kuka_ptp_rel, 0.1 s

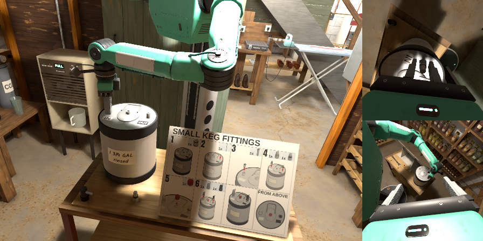R joints 85 37 -27 141 -72 89 7, 319 -81 749, 24 71 -66, 93 3 37, 110. L joints 57 37 -74 103 -116 91 32, 541 155 276, -1 -1 -100, -51 -86 1, 32. Torso joints 862. Base. Camera 882 891 687, -61 -62 -49, -75 66 8

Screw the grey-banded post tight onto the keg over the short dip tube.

L: PTP_REL {A1 -1.30, A2 -0.25, A3 1.64, A4 0.05, A5 -0.80, A6 0.99, A7 11.48}
